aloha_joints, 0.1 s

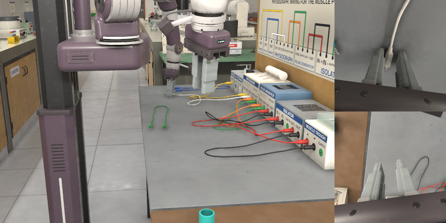R joints 60 12 38 90 7 50 -89, 245 -473 1048, -1 19 -98, -41 90 18, 24. L joints 56 61 28 74 -18 19 121, 268 537 794, -10 4 -99, -35 -94 0, 24. Torso joints 799. Base. Camera 101 -1259 1217, 8 96 -28, 100 -9 -1
[0.979, 1.071, 0.484, 1.296, -0.316, 0.330, 2.110, 0.25, 1.054, 0.214, 0.657, 1.577, 0.114, 0.871, -1.555, 0.25, 0.799, 0.000, 0.000, 0.000]

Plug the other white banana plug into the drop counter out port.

[0.975, 1.069, 0.491, 1.292, -0.339, 0.325, 2.136, 0.00, 1.054, 0.214, 0.657, 1.577, 0.114, 0.870, -1.554, 0.25, 0.799, 0.000, 0.000, 0.000]
